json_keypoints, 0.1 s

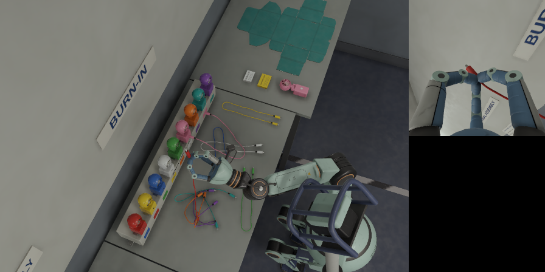R 533 218 653, 93 4 37, 35 29 -89, 1, tips 0 -6 129, 9 4 132, -9 4 132. Base. Camera 211 709 1868, 22 -42 -88, -92 -40 -4
{"arm": {"points": [421.8, 212.5, 608.5, 529.4, 214.6, 662.7, 536.7, 220.7, 643.8], "thumb": [0.0, -6.3, 129.4], "index": [8.5, 3.9, 132.5], "middle": [-9.3, 3.9, 132.5]}, "base": [0.0, 0.0, 0.000]}

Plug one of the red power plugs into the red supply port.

{"arm": {"points": [427.3, 211.0, 633.4, 535.0, 213.2, 687.2, 541.9, 219.0, 669.3], "thumb": [0.0, -1.8, 126.7], "index": [-4.4, -2.2, 122.3], "middle": [2.6, -1.8, 123.2]}}
